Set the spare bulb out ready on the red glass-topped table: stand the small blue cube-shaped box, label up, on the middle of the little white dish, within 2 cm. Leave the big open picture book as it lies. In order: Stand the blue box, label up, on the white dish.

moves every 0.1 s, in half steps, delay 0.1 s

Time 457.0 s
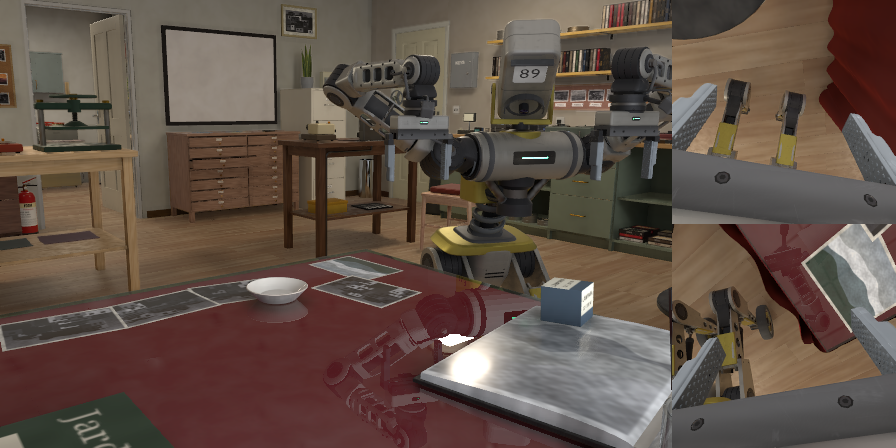C511 R543534557500600500404500473110e506484618 L642532542500600500404500473110e695488590

hold
R500500498
R499500494498500498500
R495498485495498495500
R489496476492496491500e483526496
R485496466487496488500e477536491
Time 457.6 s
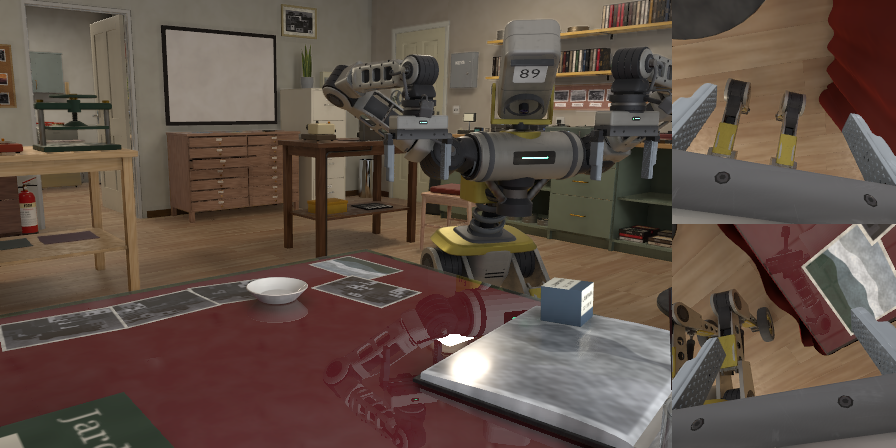C511 R543534555502600498404501473110e505485618 L642532542500600500404500473110e695488590

R482496457484496485500e475544487
R480496447482496483500e473552481
R476500438480494484500e472562475
R473502432480494482500e475568471
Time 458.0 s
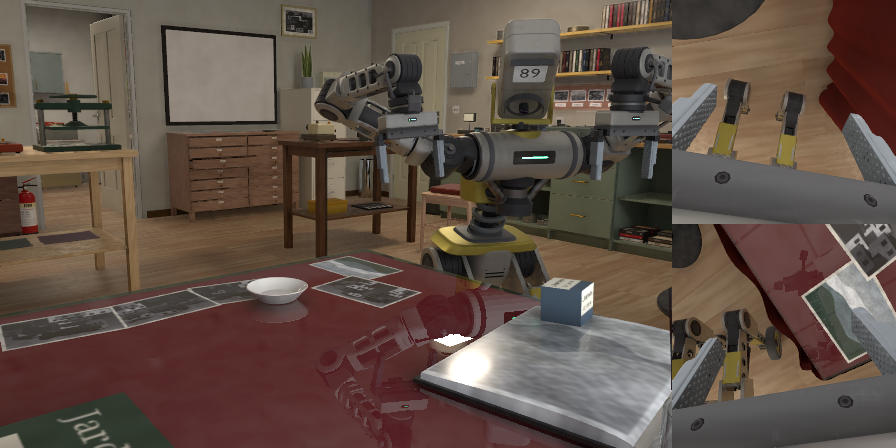C511 R539533546512599488405508469110e500495615 L642532542500600500404500473110e695488590

R474506426477494480500e478574466
R476510419477494480500e482582457
R479516414478492482500e491582447
R486524409478492484500e499580441
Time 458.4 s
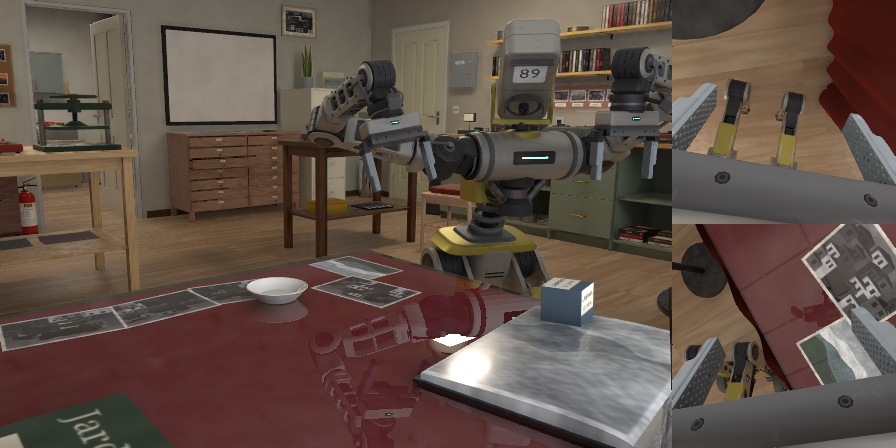C511 R533535528529592472409517462110e495515604 L642532542500600500404500473110e695488590

R496528405480490484500e510578434
R508532404481490488500e517576429
R520536404483488489500e529568424
R535536405484486493500e540556420
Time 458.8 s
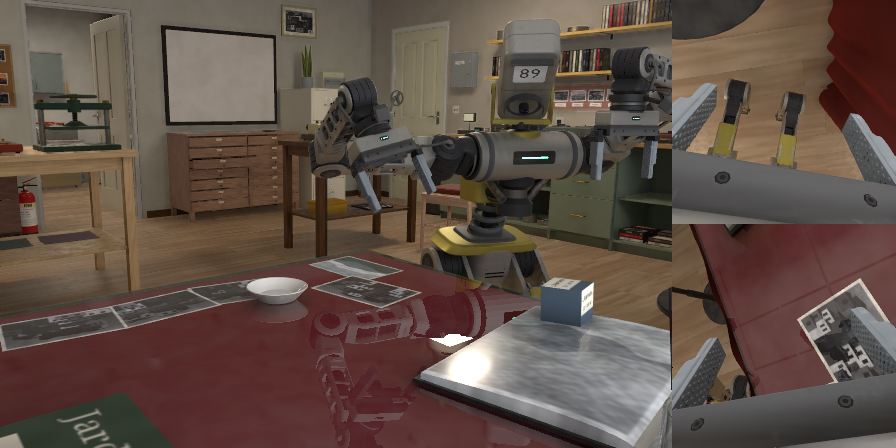C511 R533541508541583462414520453110e499531589 L642532542500600500404500473110e695488590

R547534406485486497500e548548420
R559532412485484499500e555538423
R570528417488484501500
R578522426489484504500
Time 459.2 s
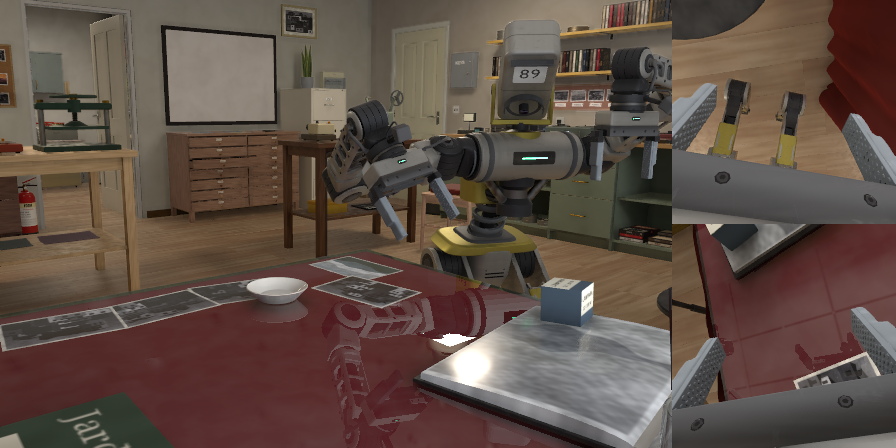C511 R542548491547579460420518442110e507538576 L642532542500600500404500473110e695488590

R580518434489482506500
R580512442490482508500
R578506453490484508500
R574502462492486510500
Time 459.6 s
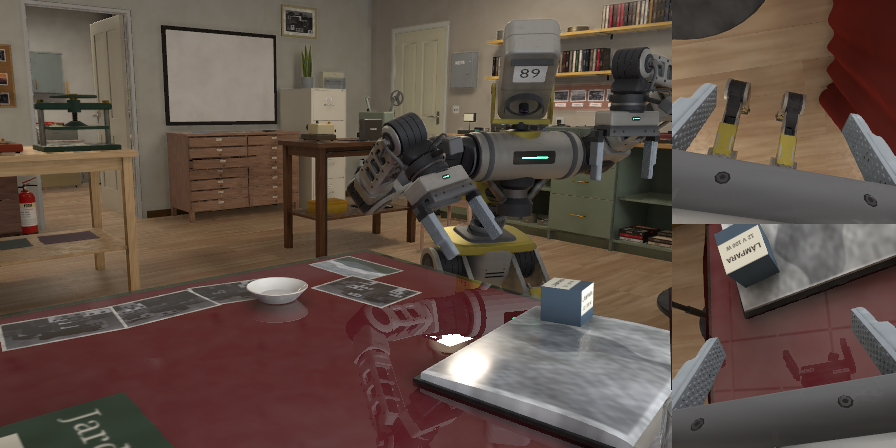C511 R561552475549578461429509430110e525541560 L642532542500600500404500473110e695488590

R565500470492486510500
R556498476493488508500
R543498482495492505500
R530498487497494505500
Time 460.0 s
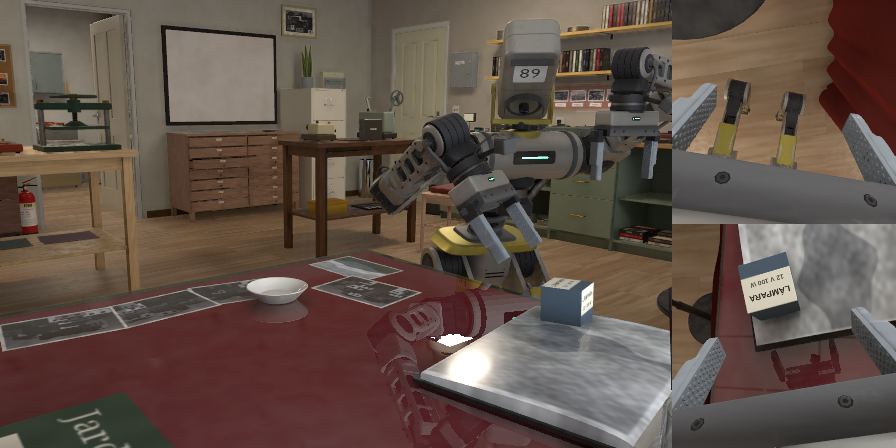C511 R573552470548579462436502423110e533539555 L642532542500600500404500473110e695488590

R517500494
R508498498498498500500
R502500500498500500500
hold
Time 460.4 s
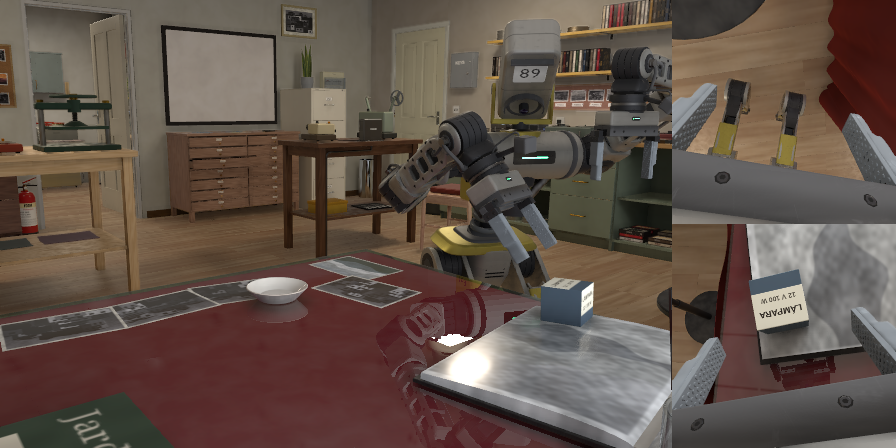C511 R578552468548579462438499422110e536538553 L642532542500600500404500473110e695488590

hold
R502506498
R507516494
R516532490502500500500
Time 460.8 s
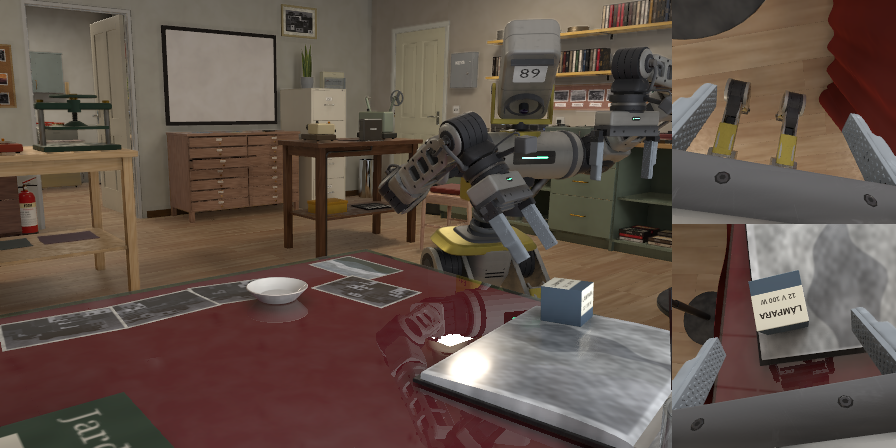C511 R578552468547579461438499422110e536538553 L642532542500600500404500473110e695488590

R524544487502500500489
R531554481
R532558479502500500486
R530552479
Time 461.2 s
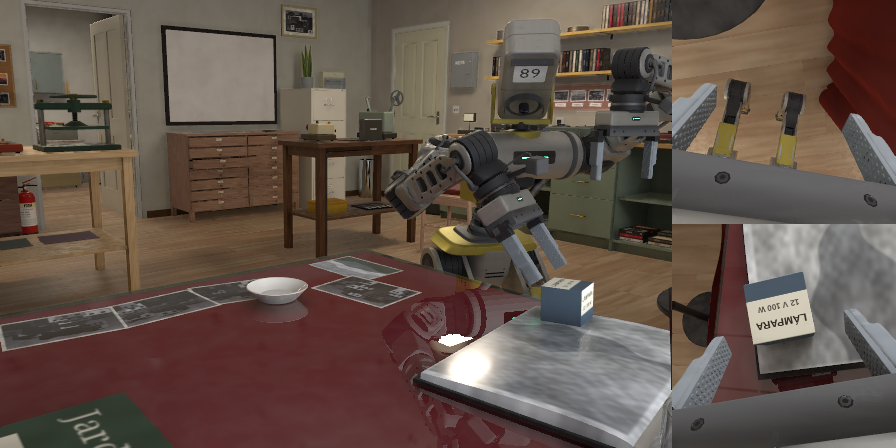C511 R583562464548579462438500422086e542542551 L642532542500600500404500473110e695488590

R525542482500502502487
R516528488
R510518492500500500500
hold
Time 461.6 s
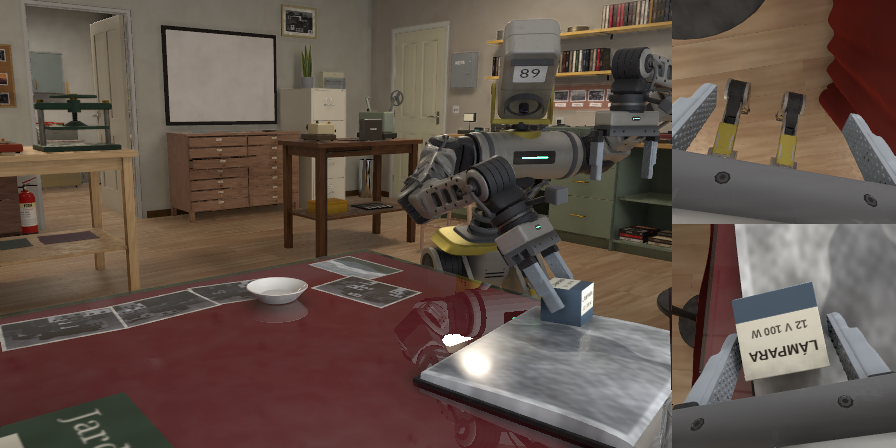C511 R588570461547580462437500422072e546543550 L642532542500600500404500473110e695488590

hold
hold
R498500500500500500490
hold
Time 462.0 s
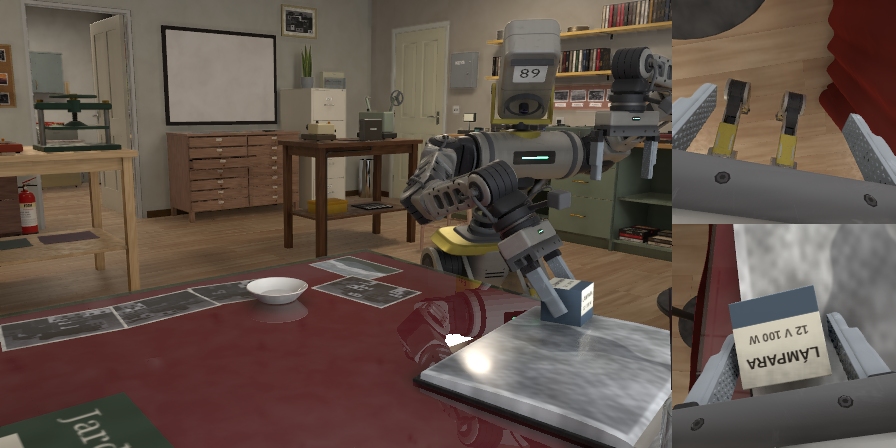C511 R588571461547580463438500422072e547543550 L642532542500600500404500473110e695488590

R500500500
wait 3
R500500500500500500497
R500500500500500500496
hold
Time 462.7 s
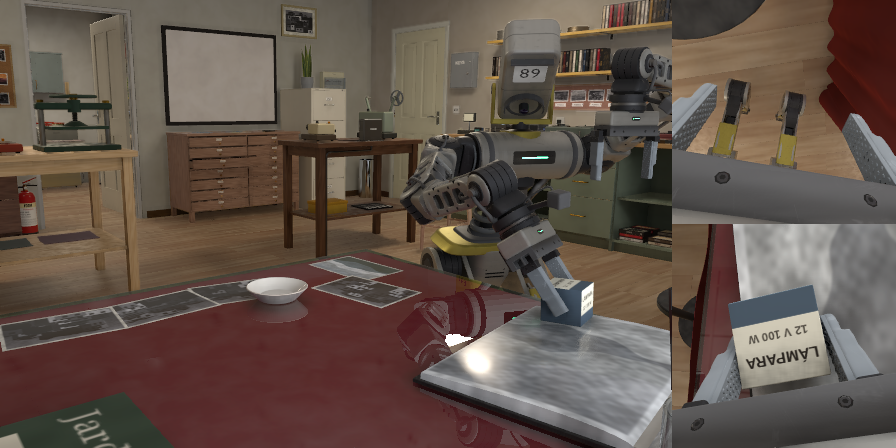C511 R588571461547580463438500422059e547543550 L642532542500600500404500473110e695488590

hold
R498494500
R492486502
R479474507
R458468513
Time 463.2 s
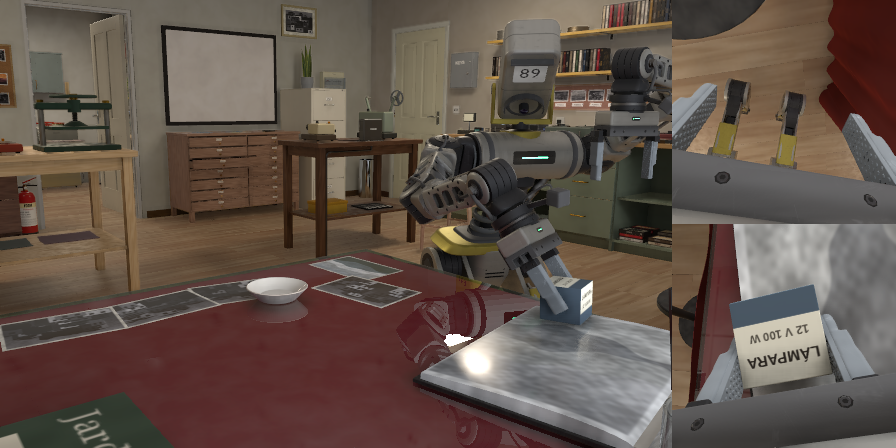C511 R588569461547580463438500422059e546543550 L642532542500600500404500473110e695488590

R435466520500502500500
R414470527500506500500
R402476531500510500500
R398482530502514500500
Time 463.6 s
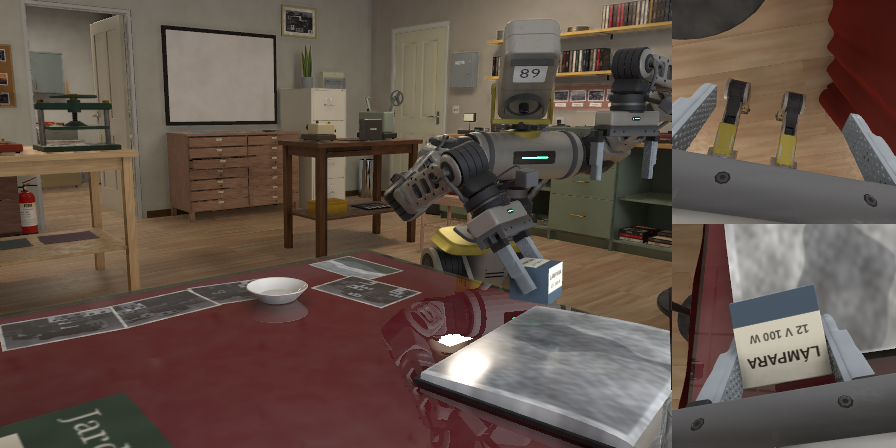C511 R575563465546580461436500423059e537542553 L642532542500600500404500473110e695488590

R398486530502518502500
R396488531502520502500
R396488531500520500500
R396492531502520500500
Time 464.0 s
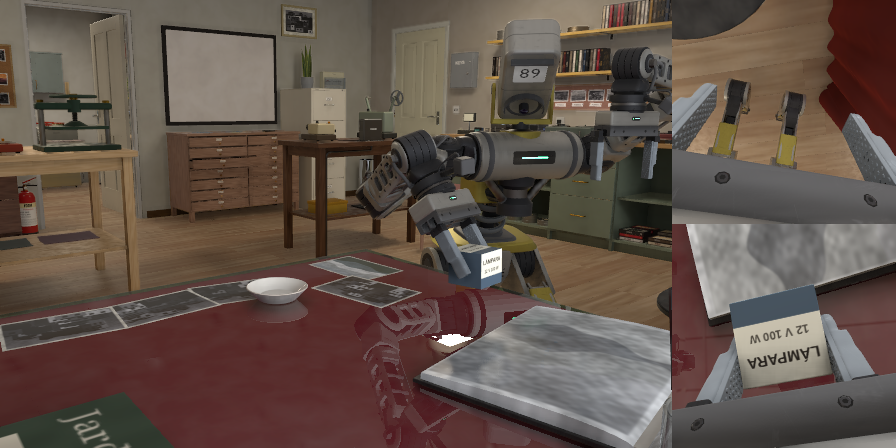C511 R553559471541581457427500432059e523543561 L642532542500600500404500473110e695488590

R396494531502520502500
R396496531502520502500
R394498531502520502500
R394498531502520502500
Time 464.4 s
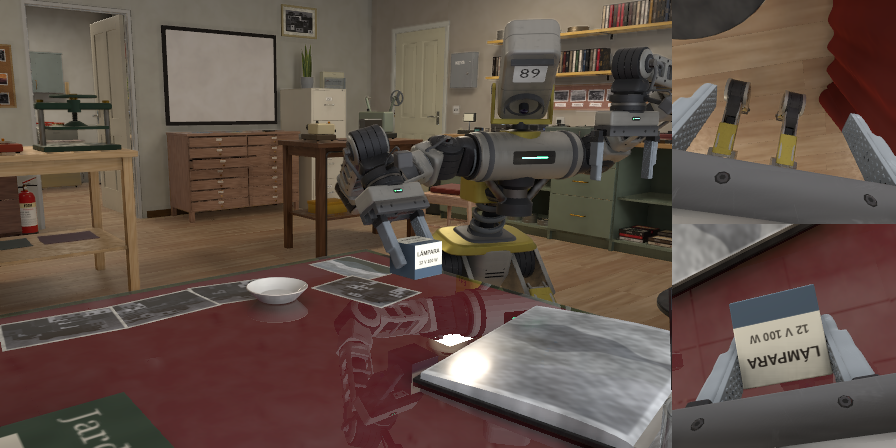C511 R531558478533581452418500443059e512541571 L642532542500600500404500473110e695488590

R396500531500520502500
R396502531500520502500
R394504531502520502500
R394504531502520500500
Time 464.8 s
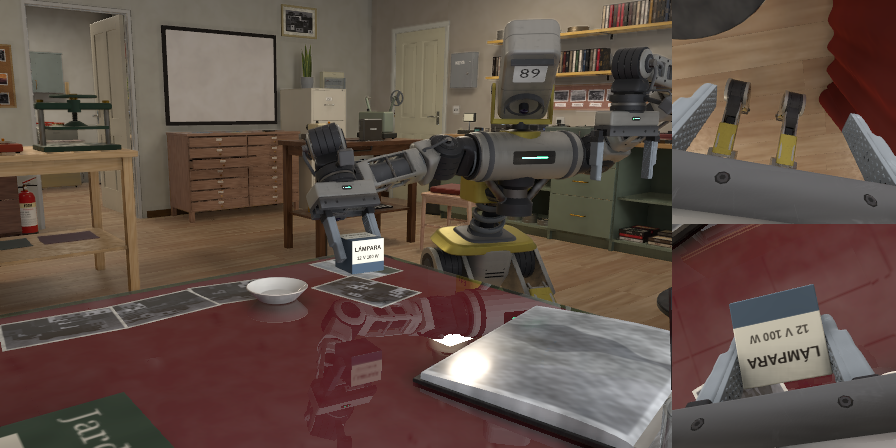C511 R508558485525582448410500456059e505538580 L642532542500600500404500473110e695488590

R398508530500518500500
R402512529500516502500
R414514527502510502500
R431516523
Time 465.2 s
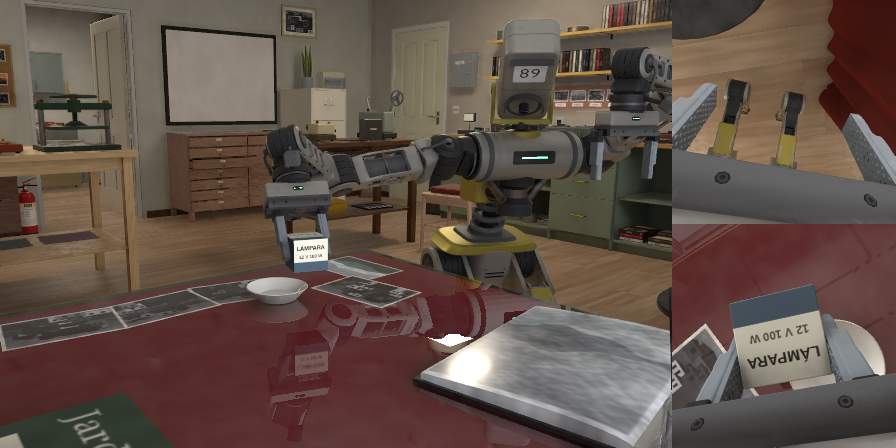C511 R486560491518582446405500468059e501535585 L642532542500600500404500473110e695488590

R452518516500502500500
R471518508
R484514503
hold
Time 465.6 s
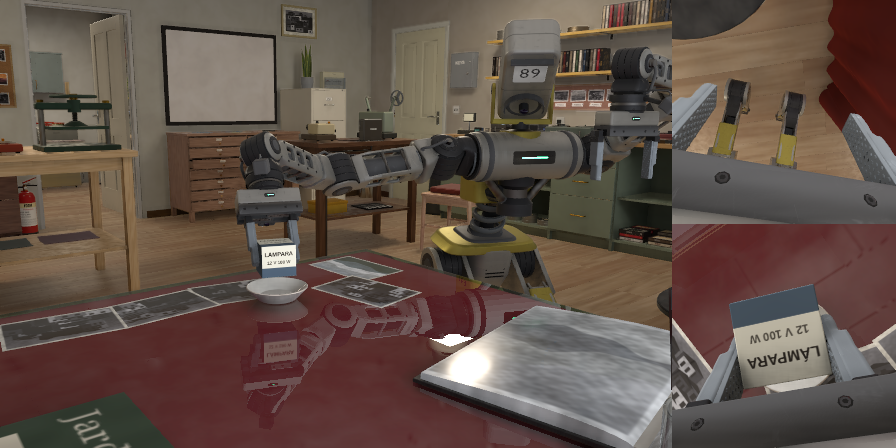C511 R475563495517582446404500471059e501535585 L642532542500600500404500473110e695488590

hold
hold
hold
R505510503
R509520504502500500500
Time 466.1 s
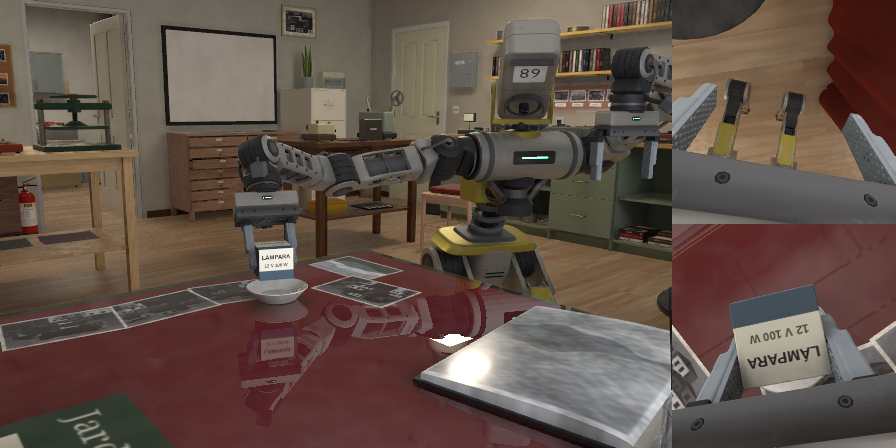C511 R474564495517583446404500471059e501535585 L642532542500600500404500473110e695488590

R507526505e491496516
R507526503
R502522502
R502514500
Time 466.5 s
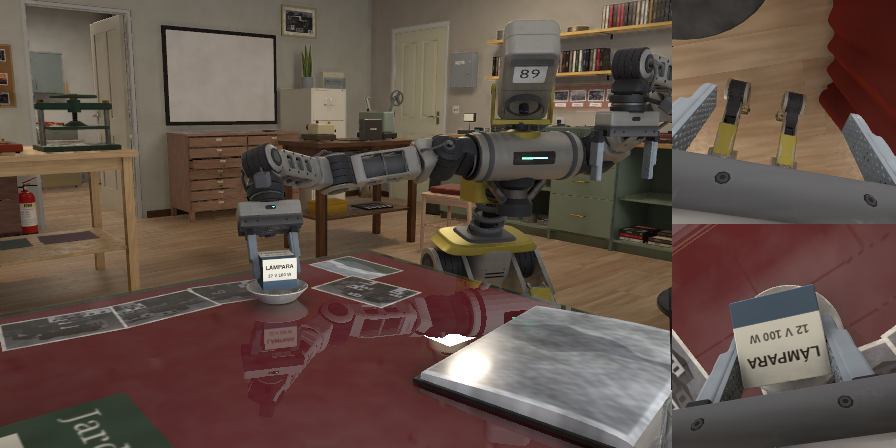C511 R476569496517583447404501471059e500534588 L642532542500600500404500473110e695488590

R500508500
hold
hold
hold
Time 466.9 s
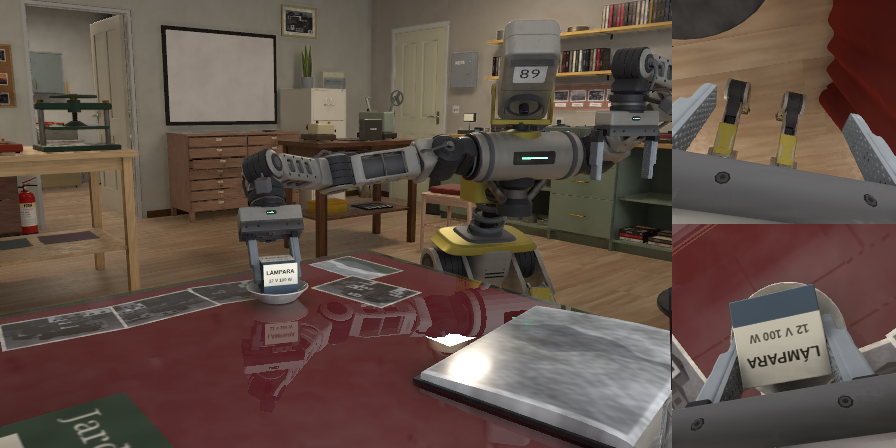C511 R476571496517583447404501471058e499535589 L642532542500600500404500473110e695488590

R500502500502500500522
hold
hold
hold
R498494502
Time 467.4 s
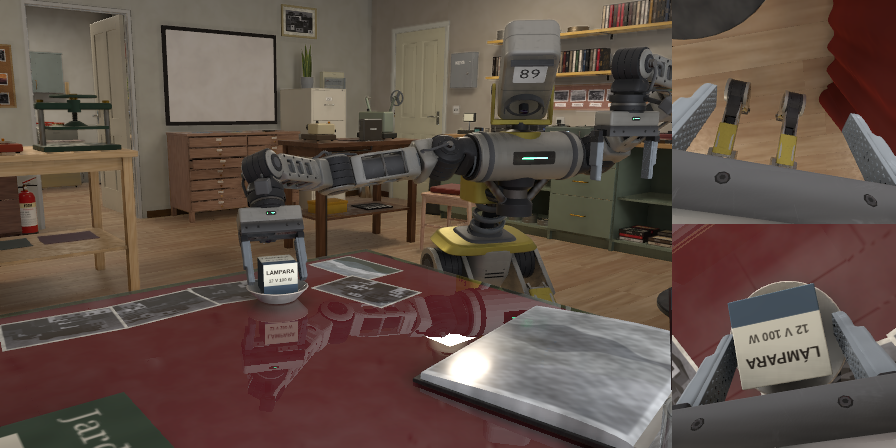C511 R476571496517583447404501471080e500535588 L642532542500600500404500473110e695488590

R497486507
R496470517500500500530
R491452526
R489432533
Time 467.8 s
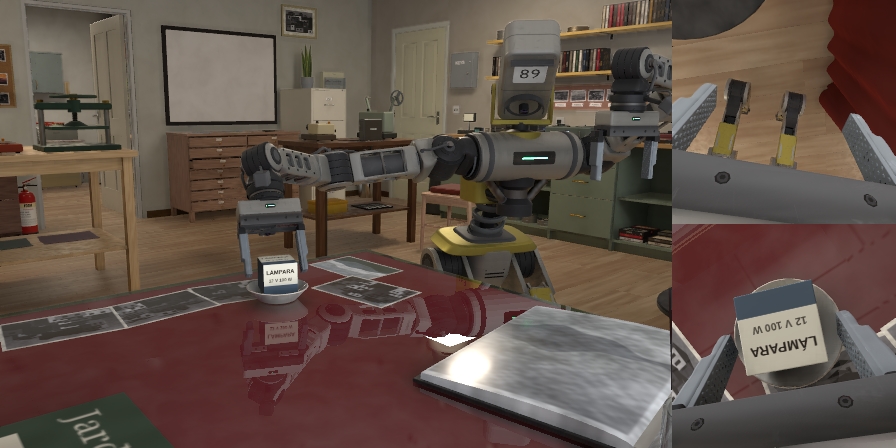C511 R475567498517583447404501471102e499533590 L642532542500600500404500473110e695488590

R488420537
R489420535
R492432528
R494450518
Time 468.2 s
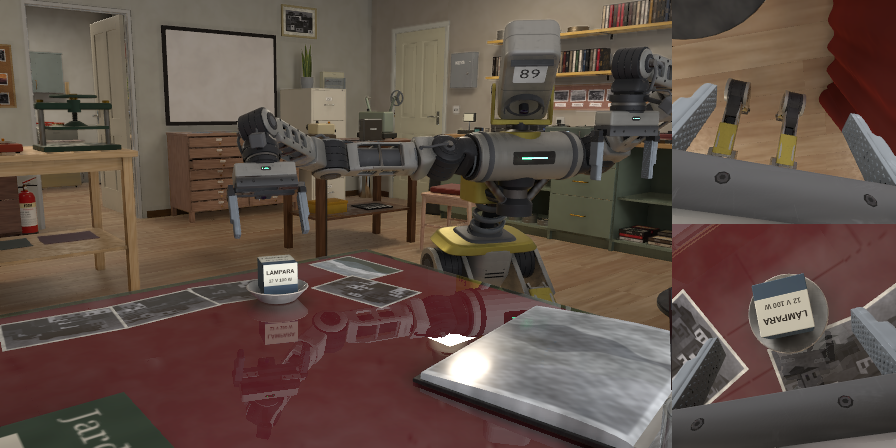C511 R473551505517583447404501471110e497527595 L642532542500600500404500473110e695488590

R496468511
R499484506
hold
R500498500
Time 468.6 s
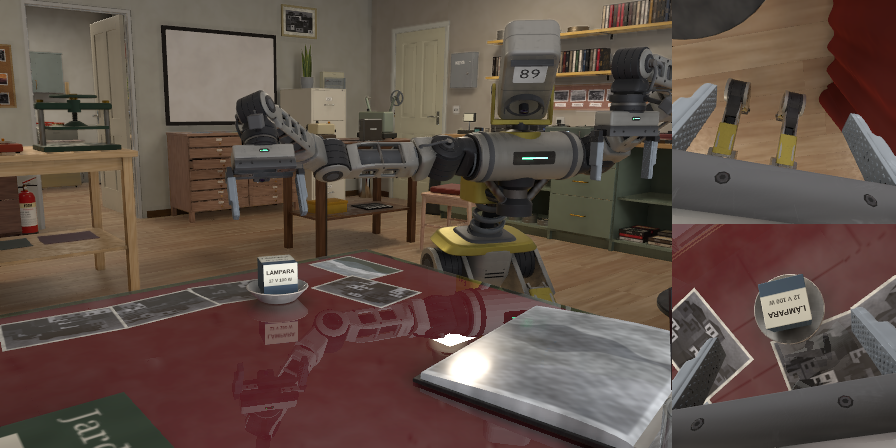C511 R472544508517583447404501471110e497527593 L642532542500600500404500473110e695488590

hold
hold
hold
hold
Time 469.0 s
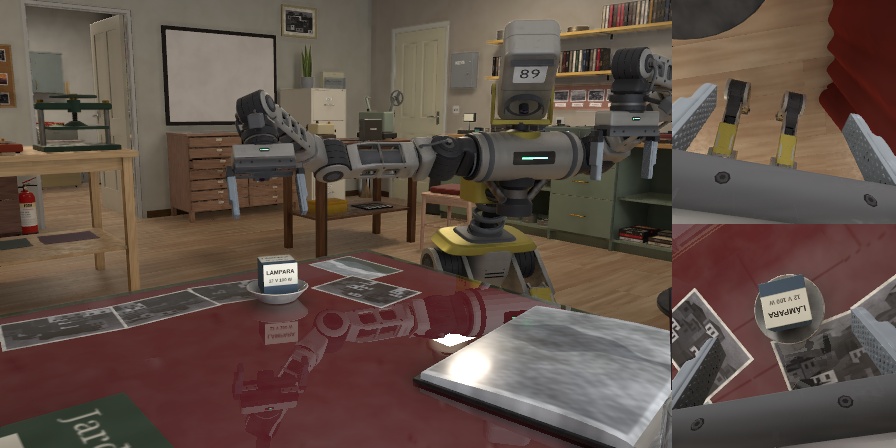C511 R472544508517583447404501471110e497527593 L642532542500600500404500473110e695488590

hold
hold
hold
hold
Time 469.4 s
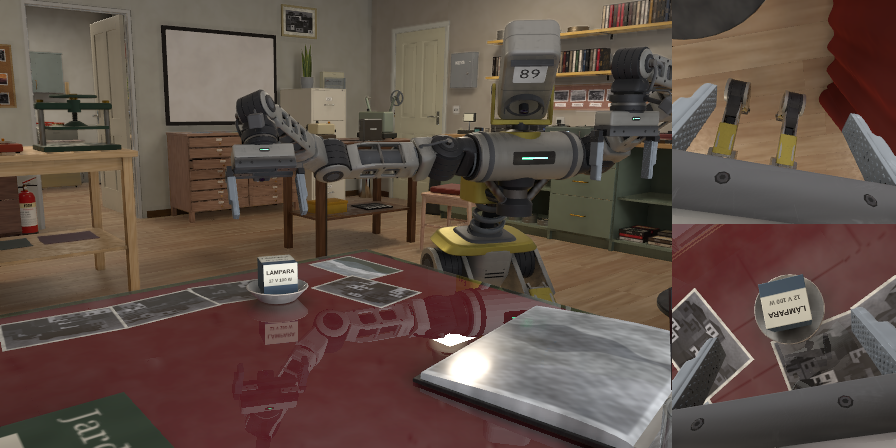C511 R472544508517583447404501471110e497527593 L642532542500600500404500473110e695488590

hold
hold
hold
hold
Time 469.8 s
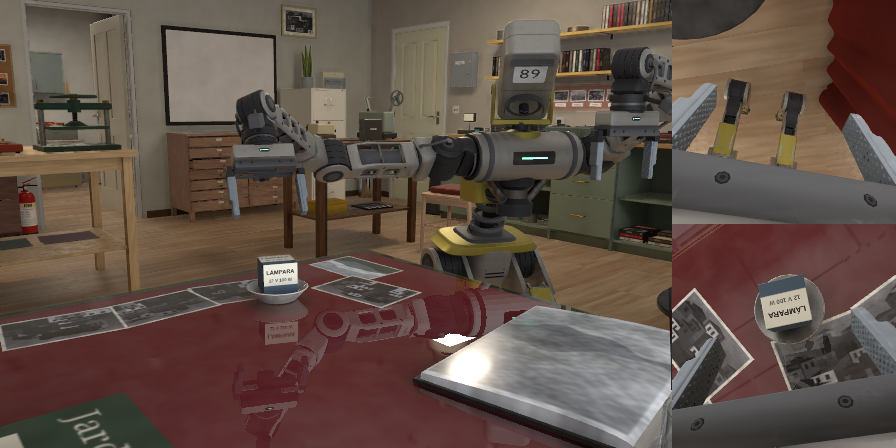C511 R472544508517583447404501471110e497527593 L642532542500600500404500473110e695488590

done
